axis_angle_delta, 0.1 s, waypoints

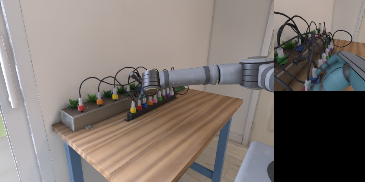R 617 -181 97, 69 -4 -73, 0 -100 6, 13, tips 12 21 105, 13 58 106, 5 36 62. Base. Camera 144 366 354, 65 -70 -30, -73 -68 -1

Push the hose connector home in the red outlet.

position: -4.6 0.3 6.4; rotation: 0.92 0.34 0.20 0.2; gripper: 1.5; thumb: 0.0 -0.2 0.0; index: 0.0 0.2 0.0; middle: 0.0 0.0 -0.1
base: 0.0 0.1 0.0
